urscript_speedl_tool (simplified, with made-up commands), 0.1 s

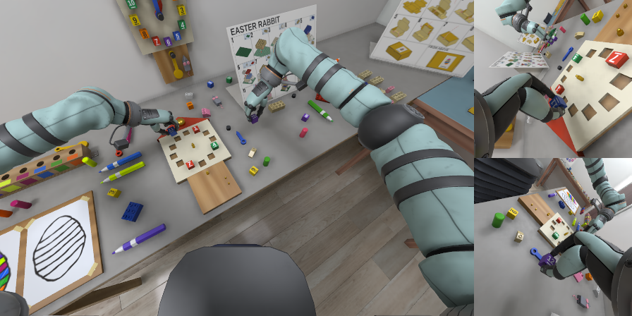R 56 389 378, 0 100 0, -86 0 -52, 9, tips 13 24 104, 13 53 105, 6 38 53. L -213 406 336, 6 98 20, -87 14 -48, 9, tips 13 -24 104, 13 -53 105, 6 -38 53. Base. Head 0 45. Camera 1236, 0 87 50, 100 0 0

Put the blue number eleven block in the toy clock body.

right: speedl(in_tool([0.000, 0.000, 0.000, 0.00, 0.00, 0.00]), a=5)
right: rq_move(255)
right: set_thumb([0.000, 0.000, 0.000])
right: set_index([0.000, 0.000, 0.000])
right: set_middle([0.000, 0.000, 0.000])
left: speedl(in_tool([0.008, 0.008, 0.072, 0.00, -0.05, -0.02]), a=5)
left: rq_move(255)
left: set_thumb([0.000, 0.000, 0.000])
left: set_index([0.000, 0.000, 0.000])
left: set_middle([0.000, 0.000, 0.000])
set_base([0.000, 0.000, 0.00])
set_head([0.00, 0.00])
